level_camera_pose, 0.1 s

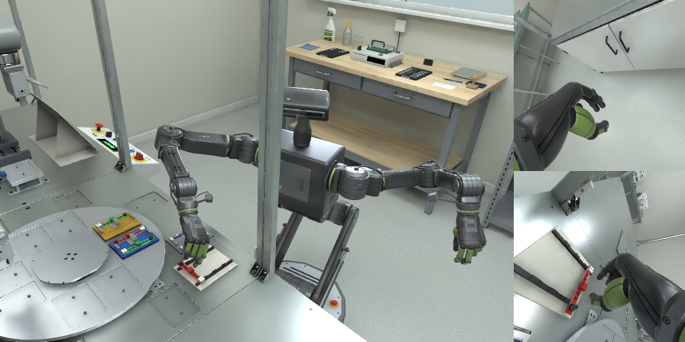R -189 892 944, -31 90 -31, 72 0 -70, 18, tips 15 24 124, 15 70 125, 7 43 74, -10 40 66, -21 39 59. L 642 874 964, 11 97 21, 6 -21 97, 25, tips 15 -27 124, 24 -67 125, 7 -67 126, -10 -40 66, -21 -39 59. Base. Camera 939, 1 52 86, 100 -2 0
R453723486469590469572500430018t500500500i500500500m500500500r500500500l500500500 L660718491511597521506479597025t500500500i500500500m500500500r500500500l500500500 B500500500

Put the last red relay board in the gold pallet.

R453724486469590469572500430017t500499500r500500499 L660718491512597521506479597025i500499499
